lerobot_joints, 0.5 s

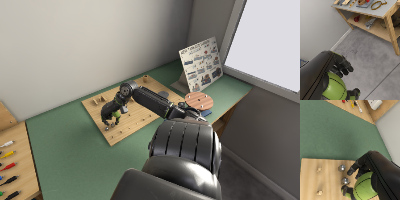R joints -10 50 23 98 71 -72 -34, 396 -472 34, 0 -1 -100, 91 41 -1, 14, tips 15 26 124, 16 67 126, 6 44 74, -10 40 66, -21 39 59. L joints -47 58 93 132 68 -109 41, 222 533 284, 1 1 -100, -71 -71 -1, 41, tips 15 -19 124, 21 -75 125, 4 -75 125, -13 -75 121, -28 -76 109. Torso joints 466. Base. Head -70 40. Camera 49 -80 595, 26 -72 -64, -94 -34 0
{"right_j1.pos": -9.8, "right_j2.pos": 50.3, "right_j3.pos": 23.0, "right_j4.pos": 97.5, "right_j5.pos": 71.3, "right_j6.pos": -71.7, "right_j7.pos": -34.0, "right_grip.pos": 15, "right_thumb_x.pos": 14.8, "right_thumb_y.pos": 26.1, "right_thumb_z.pos": 124.1, "right_index_x.pos": 15.6, "right_index_y.pos": 67.4, "right_index_z.pos": 125.6, "right_middle_x.pos": 6.3, "right_middle_y.pos": 43.6, "right_middle_z.pos": 74.4, "right_ring_x.pos": -9.9, "right_ring_y.pos": 40.2, "right_ring_z.pos": 65.8, "right_little_x.pos": -21.4, "right_little_y.pos": 39.1, "right_little_z.pos": 59.5, "left_j1.pos": -47.4, "left_j2.pos": 58.3, "left_j3.pos": 92.6, "left_j4.pos": 131.7, "left_j5.pos": 67.8, "left_j6.pos": -108.8, "left_j7.pos": 40.8, "left_grip.pos": 42, "left_thumb_x.pos": 15.2, "left_thumb_y.pos": -19.1, "left_thumb_z.pos": 124.1, "left_index_x.pos": 20.8, "left_index_y.pos": -74.6, "left_index_z.pos": 125.2, "left_middle_x.pos": 3.9, "left_middle_y.pos": -74.7, "left_middle_z.pos": 124.7, "left_ring_x.pos": -12.7, "left_ring_y.pos": -74.8, "left_ring_z.pos": 121.4, "left_little_x.pos": -28.0, "left_little_y.pos": -76.5, "left_little_z.pos": 109.0, "t1.pos": 465.9, "forward.pos": 0.0, "left.pos": 0.0, "turn_left.pos": 0.0, "pan.pos": -69.9, "tilt.pos": 40.0}

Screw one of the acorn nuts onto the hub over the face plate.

{"right_j1.pos": -9.5, "right_j2.pos": 49.7, "right_j3.pos": 21.8, "right_j4.pos": 95.7, "right_j5.pos": 71.8, "right_j6.pos": -70.7, "right_j7.pos": -37.2, "right_grip.pos": 16, "right_thumb_x.pos": 14.8, "right_thumb_y.pos": 26.2, "right_thumb_z.pos": 124.3, "right_index_x.pos": 14.9, "right_index_y.pos": 67.7, "right_index_z.pos": 125.4, "right_middle_x.pos": 6.3, "right_middle_y.pos": 43.5, "right_middle_z.pos": 74.6, "right_ring_x.pos": -9.9, "right_ring_y.pos": 40.2, "right_ring_z.pos": 65.9, "right_little_x.pos": -21.3, "right_little_y.pos": 39.1, "right_little_z.pos": 59.5, "left_j1.pos": -47.4, "left_j2.pos": 58.3, "left_j3.pos": 92.6, "left_j4.pos": 131.7, "left_j5.pos": 67.8, "left_j6.pos": -108.8, "left_j7.pos": 40.9, "left_grip.pos": 42, "left_thumb_x.pos": 15.2, "left_thumb_y.pos": -19.2, "left_thumb_z.pos": 124.1, "left_index_x.pos": 21.1, "left_index_y.pos": -74.8, "left_index_z.pos": 125.0, "left_middle_x.pos": 3.9, "left_middle_y.pos": -74.7, "left_middle_z.pos": 124.7, "left_ring_x.pos": -12.5, "left_ring_y.pos": -74.6, "left_ring_z.pos": 121.1, "left_little_x.pos": -27.9, "left_little_y.pos": -76.5, "left_little_z.pos": 109.0, "t1.pos": 465.9, "forward.pos": 0.0, "left.pos": 0.0, "turn_left.pos": 0.0, "pan.pos": -69.9, "tilt.pos": 40.0}
